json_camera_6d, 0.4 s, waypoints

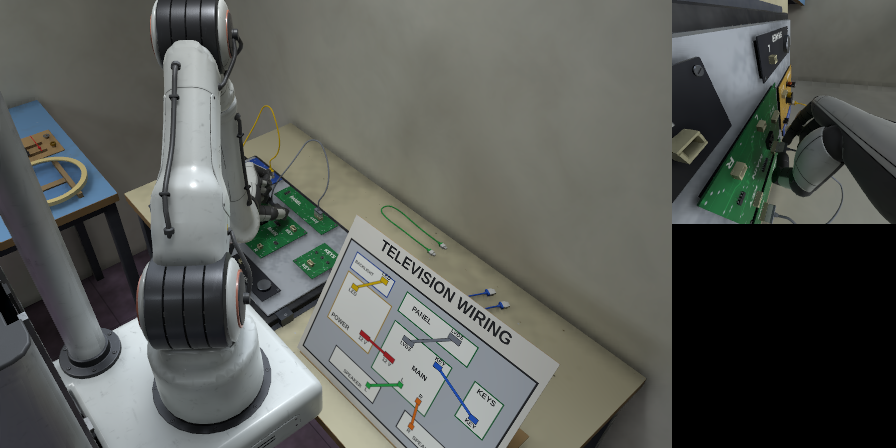R -142 -50 1416, 59 5 81, -65 -56 51, 7, tips 23 46 154, 25 84 156, 9 64 89, -14 62 79, -31 60 72. Base. Camera 967, 0 -74 -67
{"arm": {"position": [-0.142, -0.050, 1.416], "rotation": [-0.481, 0.824, 0.298, -0.648, -0.564, 0.512], "gripper": 0.007, "thumb": [0.023, 0.046, 0.154], "index": [0.025, 0.084, 0.156], "middle": [0.009, 0.064, 0.089], "ring": [-0.014, 0.062, 0.079], "little": [-0.031, 0.060, 0.072]}, "base": [0.000, 0.000, 0.000]}

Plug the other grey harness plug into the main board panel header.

{"arm": {"position": [-0.141, -0.045, 1.419], "rotation": [-0.490, 0.816, 0.307, -0.647, -0.576, 0.499], "gripper": 0.000, "thumb": [0.029, 0.070, 0.143], "index": [0.030, 0.061, 0.143], "middle": [0.009, 0.064, 0.089], "ring": [-0.015, 0.061, 0.079], "little": [-0.031, 0.060, 0.071]}, "base": [0.000, 0.000, 0.000]}
